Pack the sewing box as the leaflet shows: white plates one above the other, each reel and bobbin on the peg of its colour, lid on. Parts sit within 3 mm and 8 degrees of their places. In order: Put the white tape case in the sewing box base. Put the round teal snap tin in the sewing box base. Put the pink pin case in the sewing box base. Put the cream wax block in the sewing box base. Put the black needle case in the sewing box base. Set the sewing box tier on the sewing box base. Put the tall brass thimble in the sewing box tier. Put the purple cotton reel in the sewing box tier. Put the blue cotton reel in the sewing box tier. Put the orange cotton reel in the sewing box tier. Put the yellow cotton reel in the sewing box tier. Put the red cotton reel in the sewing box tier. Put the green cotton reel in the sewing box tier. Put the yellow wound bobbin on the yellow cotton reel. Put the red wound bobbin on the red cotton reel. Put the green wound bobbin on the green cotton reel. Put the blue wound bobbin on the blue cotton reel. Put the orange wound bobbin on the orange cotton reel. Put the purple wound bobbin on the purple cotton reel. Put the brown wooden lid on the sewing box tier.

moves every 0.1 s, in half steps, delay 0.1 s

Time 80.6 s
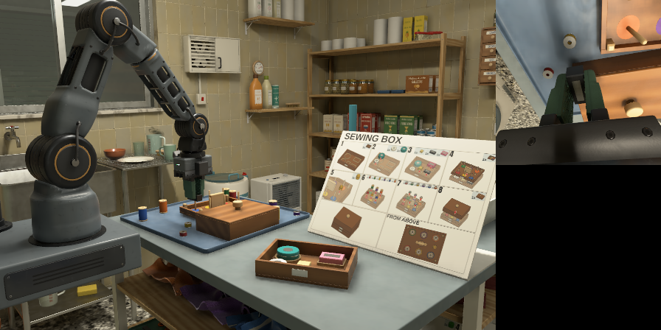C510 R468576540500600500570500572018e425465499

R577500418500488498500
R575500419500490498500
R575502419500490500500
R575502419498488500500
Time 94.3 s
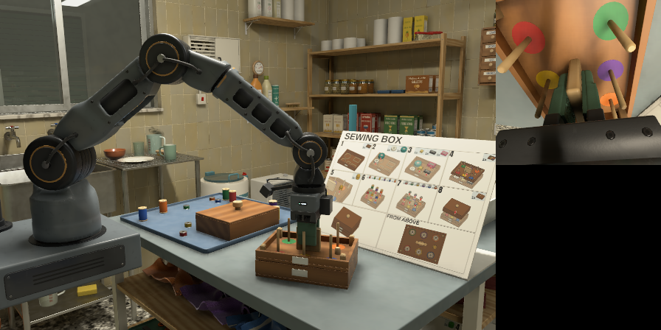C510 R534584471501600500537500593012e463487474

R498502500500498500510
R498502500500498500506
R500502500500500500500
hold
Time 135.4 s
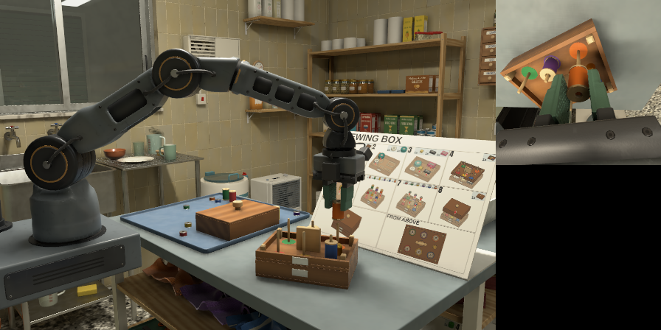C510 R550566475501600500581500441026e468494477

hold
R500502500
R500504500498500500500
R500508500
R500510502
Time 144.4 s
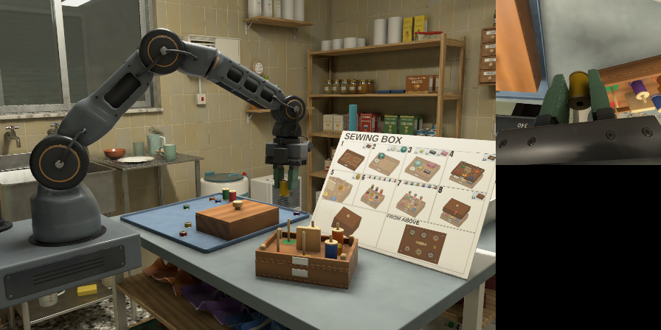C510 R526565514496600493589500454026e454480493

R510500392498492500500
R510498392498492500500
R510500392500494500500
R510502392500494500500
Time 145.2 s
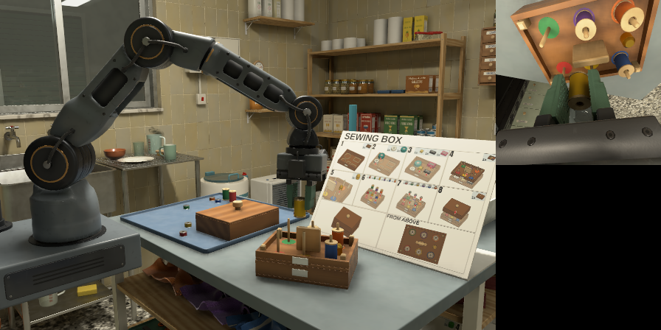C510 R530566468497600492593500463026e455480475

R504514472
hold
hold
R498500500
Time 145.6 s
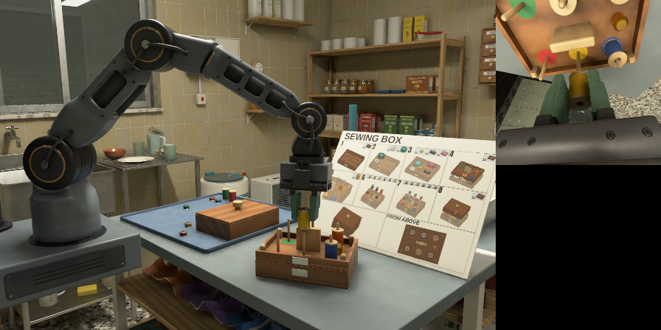C510 R531568463497600492593500464026e456481473

hold
R500502500
R500506500
R500510500
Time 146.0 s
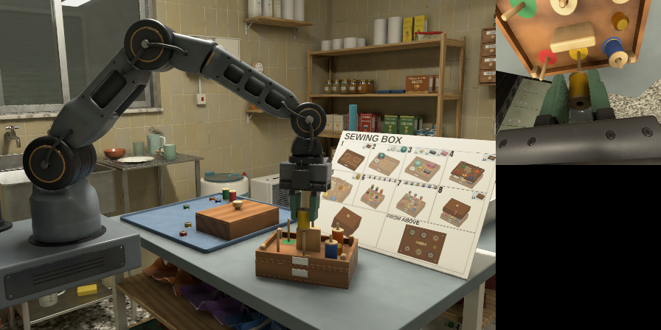C510 R530569463497600492593500464026e456481473

R500512500
R500512500
R500514500500498498500
R500524500
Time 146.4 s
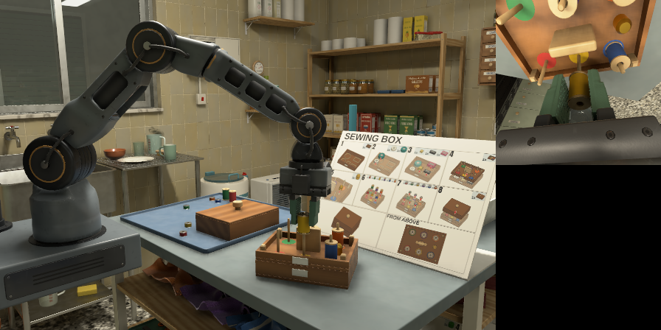C510 R530571463497600492593500464026e457482473

R498534500500500500500
R500540502
R500540500
R500534500
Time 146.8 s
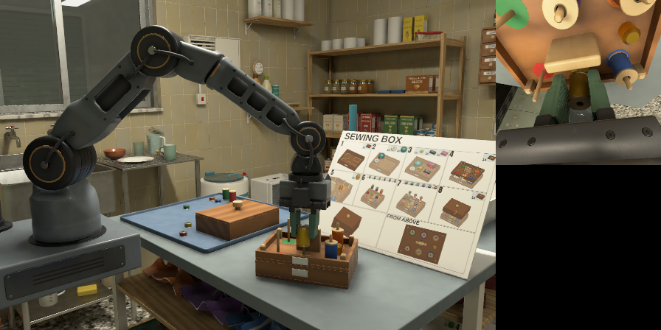C510 R530579463497600492593500464026e460485473

R500528500
R500518500
R500512500
hold
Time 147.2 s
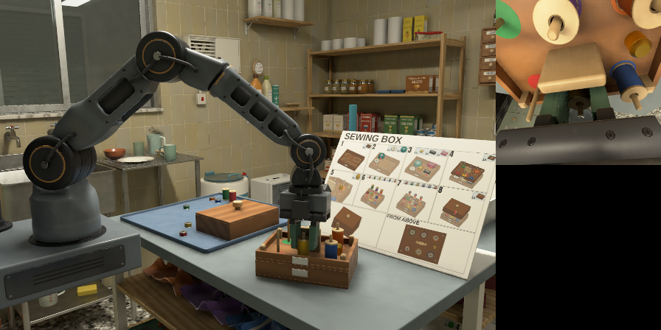C510 R530584463497600492593500464026e462487473

hold
R500502500500500500510
R500502500500500500507
hold
hold
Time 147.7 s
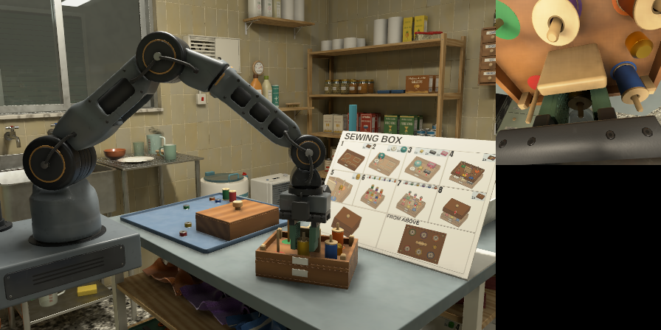C510 R530584463497600492593500464035e462487473

hold
hold
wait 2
R500476500
R500448502
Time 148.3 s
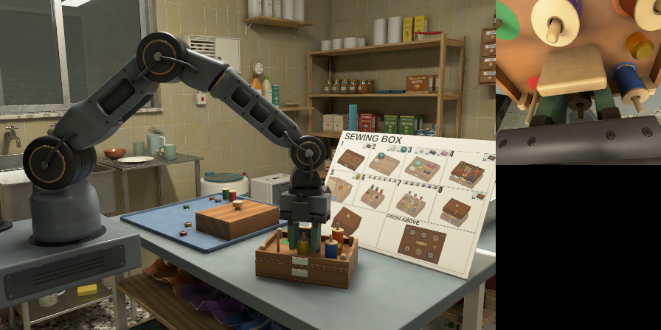C510 R530584463497600492593500464033e461486473

R498422509
R494412520500498500510
R485428552500496500500
R475456585502494500500
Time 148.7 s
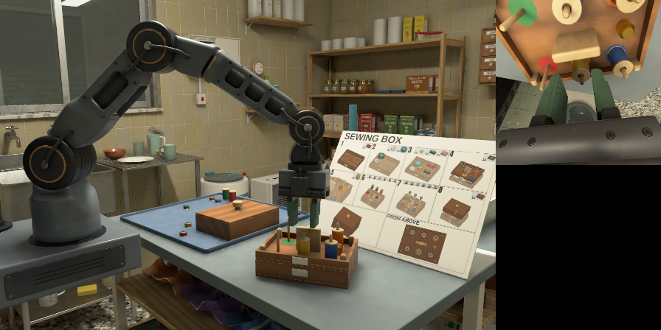C510 R530567466498600492594499465033e454479476

R471480604502494500500
R470492607502494500500
R468498609502494502500
R468500609502494502500
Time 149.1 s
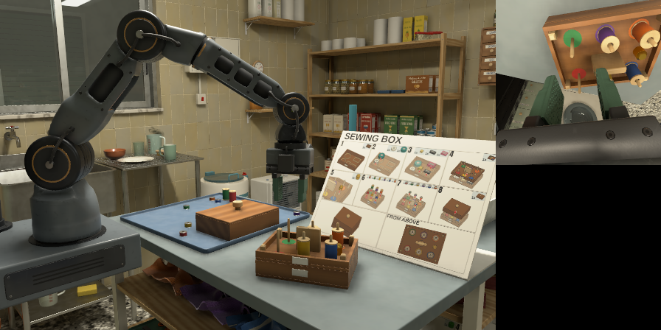C510 R523563488499600493595499469043e448474484

R470502607502494500500
R470500607502496500500
R468500607502496500500
R468500607502494500500
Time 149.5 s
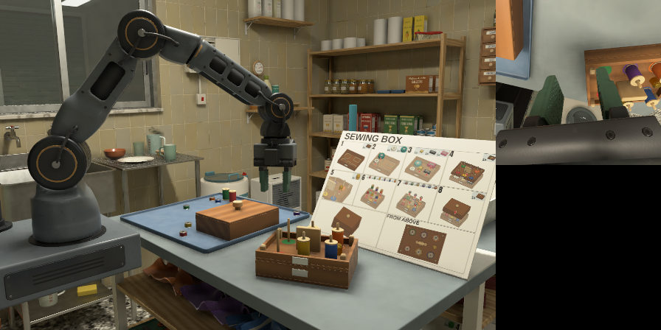C510 R516563511499600494596499473043e445473493

R470500607502494500500
R470500607502494502500
R470502607504494501500
R470502609504494499500
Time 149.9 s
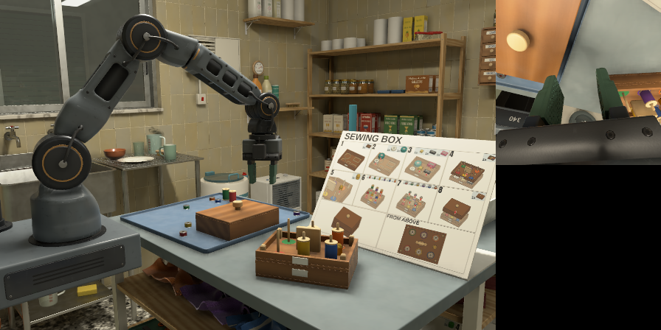C510 R509563534499600495597500477043e444475502

R470500607502494500500
R470500607502494500500
R470500609502494500500
R470500607502494500500
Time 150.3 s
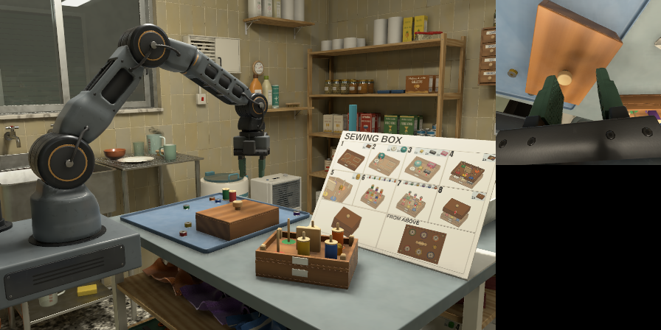C510 R503563557500600496598499481043e443479512

R470500607504494499500
R470502607
R470506607502496502500
R470512607502494502500
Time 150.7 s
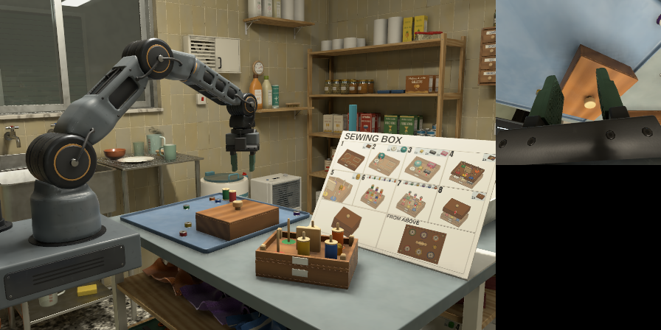C510 R496564580500600497599499485043e442488524

R469522605502492500500
R470534600504494499500
R476556587504494499500
R483572571502494500500
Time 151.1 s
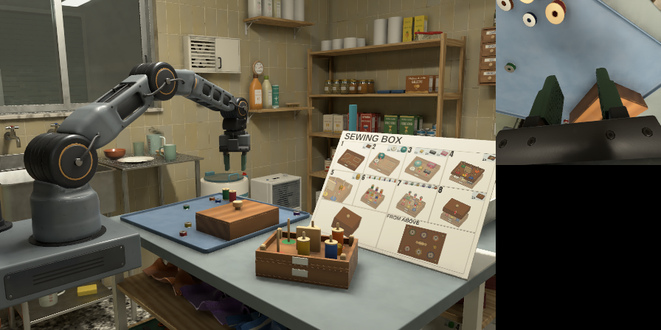C510 R489569602500600499599500489043e442503536

R489572543502496500500
R496560519502498500500
R499534506502498500500
R500514502
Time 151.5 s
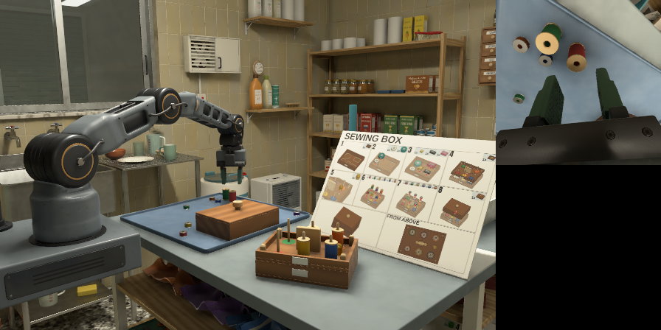C510 R487583610500600499600500492043e443514541

hold
hold
hold
hold
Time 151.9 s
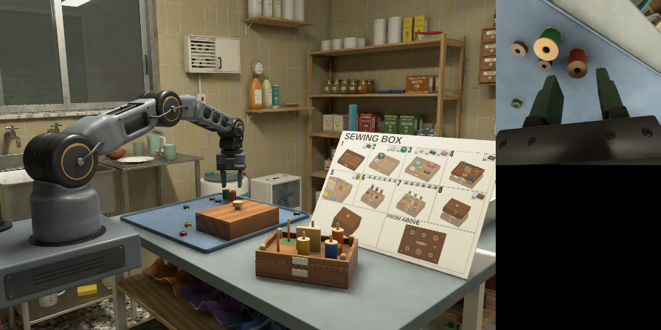C510 R487584610500600500600500493043e443514541

R500512498
R499524496
R500526498
R502520500
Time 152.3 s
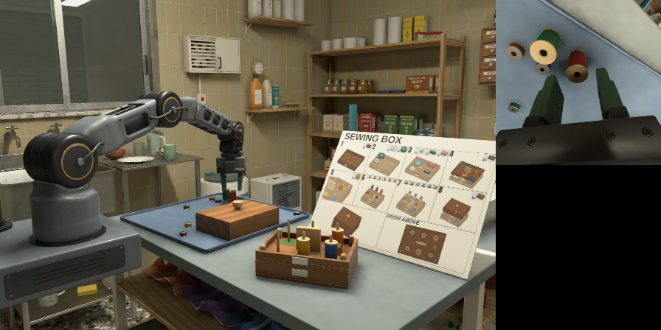C510 R487588610500600499600500493043e443515541

R500520500
R500522500
R500516500
hold
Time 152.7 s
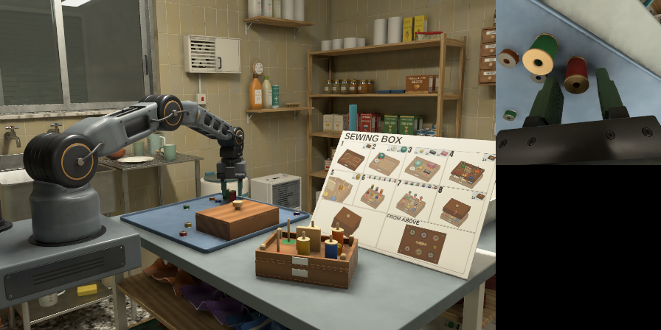C510 R487592610500600499600500493043e443517542

R500498500
R500498500502500500479
hold
R500500498500500500500
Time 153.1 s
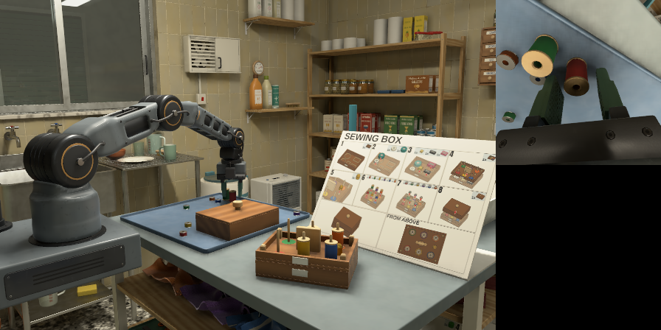C510 R487592610500600500600500493043e443516542

hold
R500500500
hold
hold
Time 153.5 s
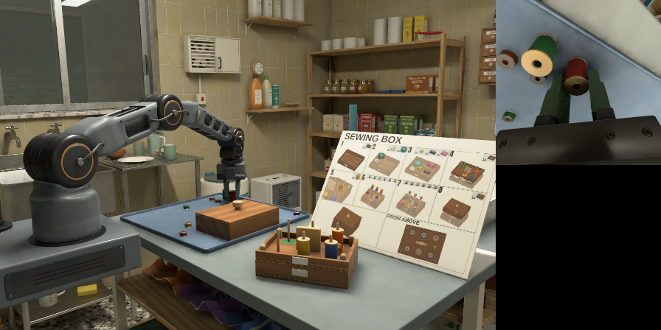C510 R487592610500600500600500493025e443517542

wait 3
R500476500500502500500
R500448498
R501418487500506500500
R504406472500510500500
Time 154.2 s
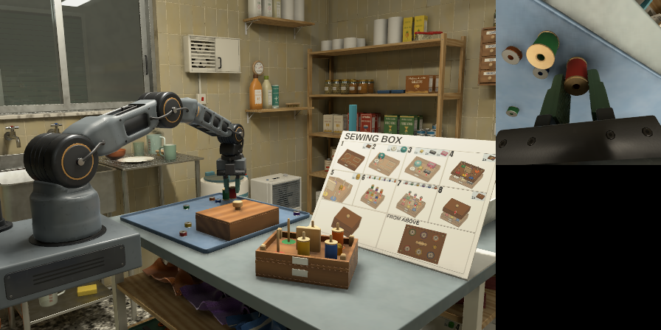C510 R487584610500600500600500491025e443511540

R510404453500512500500
R514414432498510500500
R518434412498510500500
R519454400500510500500
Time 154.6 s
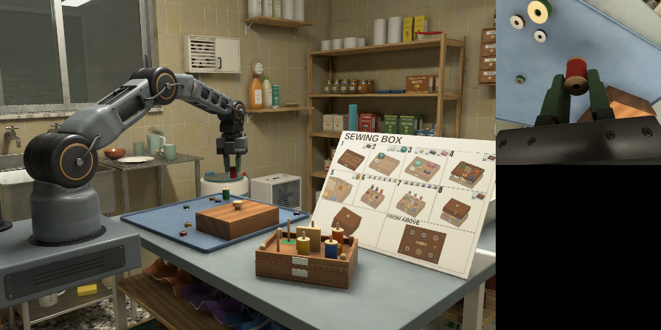C510 R489565598501600500599499484025e441492530

R520472391500512500500
R520486391498512502500
R521494389498510502500
R523498387498510500500
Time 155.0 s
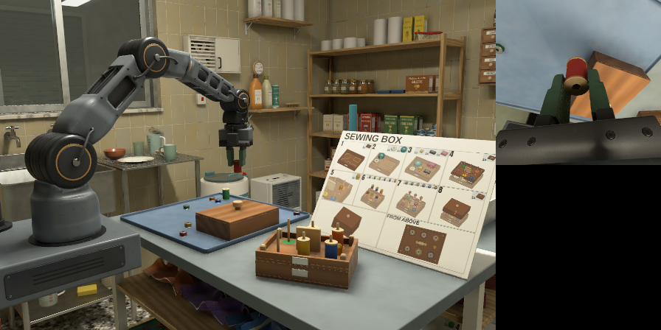C510 R494560575500600500597500475025e439479515

R521500387500510500500
R523500387500512500500
R523500389498512500500
R521500389498510500500
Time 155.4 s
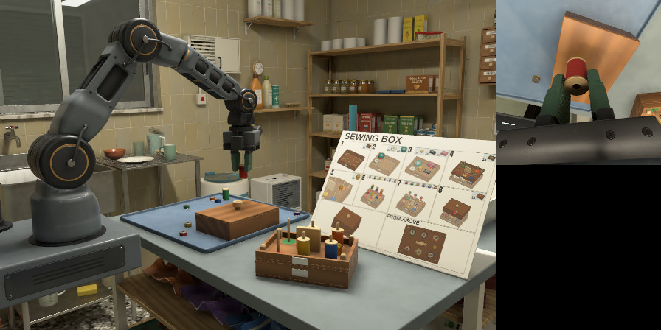C510 R499560551500600501595500467025e438472503

R521500389500510500500
R521500389500510498500
R523500387498512498500
R522500391498512500500
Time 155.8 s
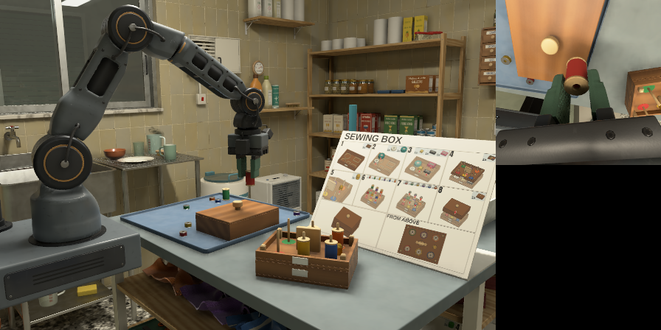C510 R503560527501600501592500460025e436468493

R523500389498510500500
R523500387500510500500
R523500387500512500500
R521500389498512500500
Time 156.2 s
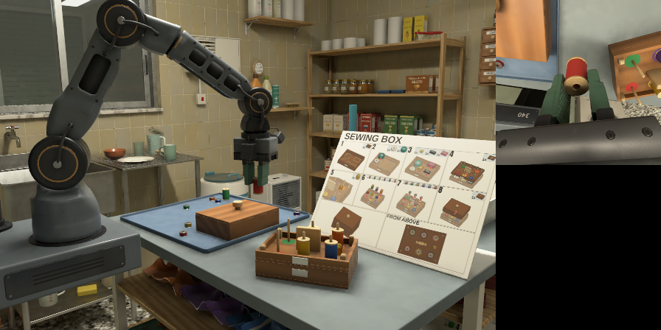C510 R508560503500600501588500453025e437467485

R522500391498510500500
R521502389498510500500
R523506389500510500500
R523514397500510498500
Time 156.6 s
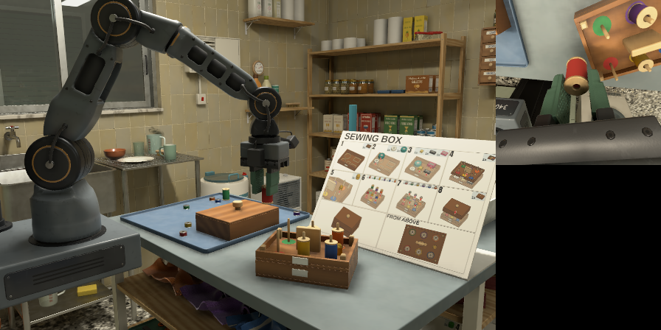C510 R512560479500600500584500446025e439468477

R516526423498510498500
R511534448498508500500
R507526476
R503510493
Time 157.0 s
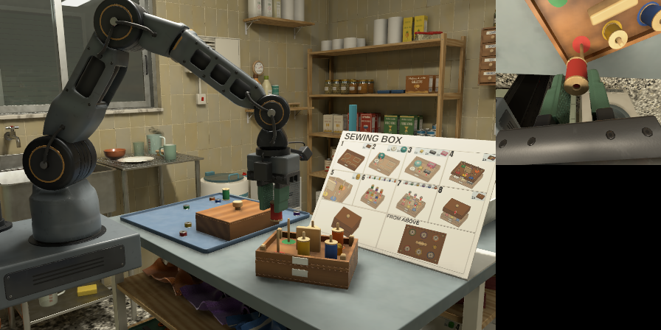C510 R515566465500600500581500441025e444471473

hold
hold
R500502500
R500506500
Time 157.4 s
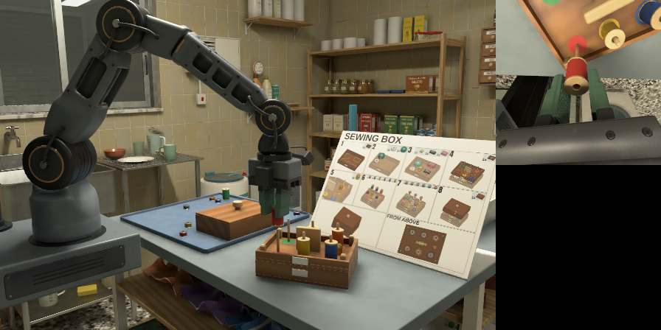C510 R516566464500600500581500441025e444471473

R498510500
R500512500
R500514500
R500516500
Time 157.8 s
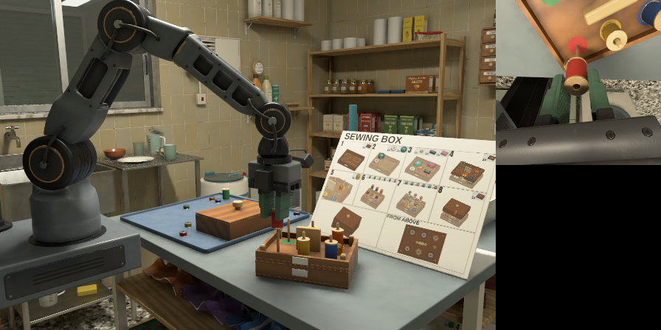C510 R515568464500600500581500441025e445472473

R500522500
R500532500
R500540500
R500542500
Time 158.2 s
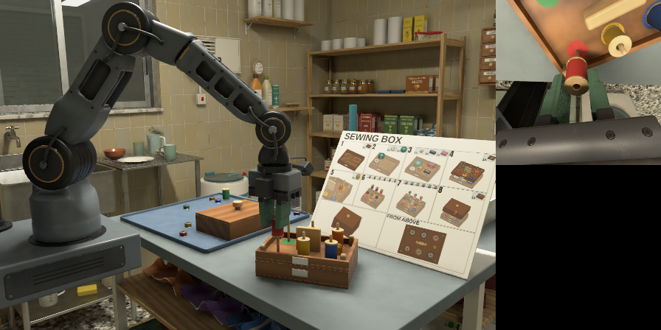C510 R515574464500600500581500441025e448474472

R500534500
R500526500
R500516500
R500512500
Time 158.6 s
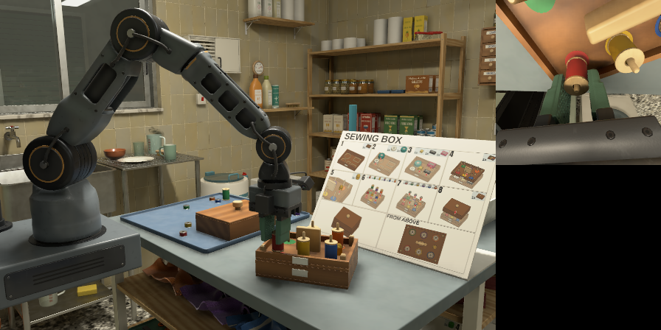C510 R515581464500600500581500441025e451476472

hold
hold
hold
R500500500500498500510
R500500500500498500507
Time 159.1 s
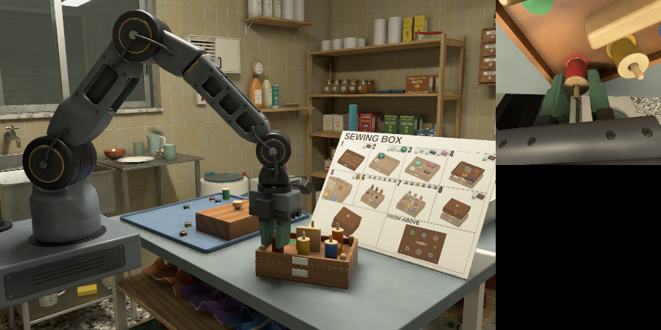C510 R515582464500600500581500441025e452477472

R500500500500500500500
hold
hold
hold
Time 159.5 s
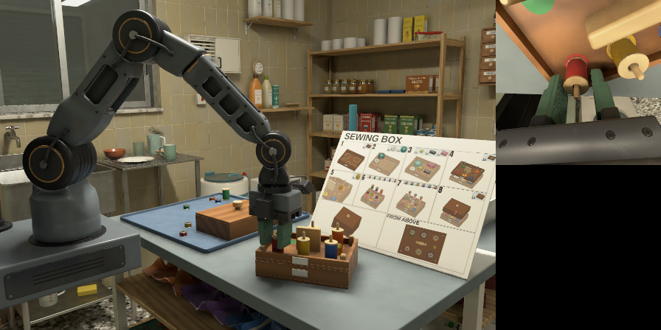C510 R516582464500600500581500441032e452477472

hold
hold
R500476500
R499450504
R495430524
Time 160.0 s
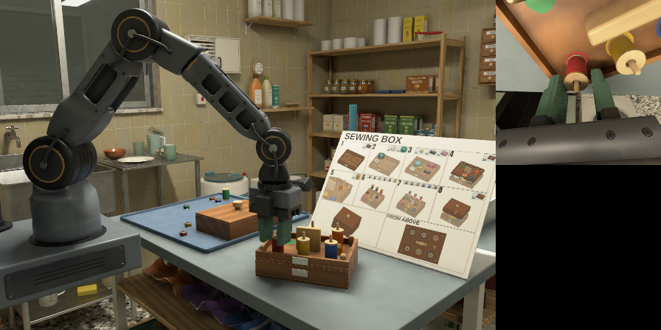C510 R515577464500600500581500441032e449475472

R490428549502498500510
R484442577502496500500
R477464595
R476482605500498500500
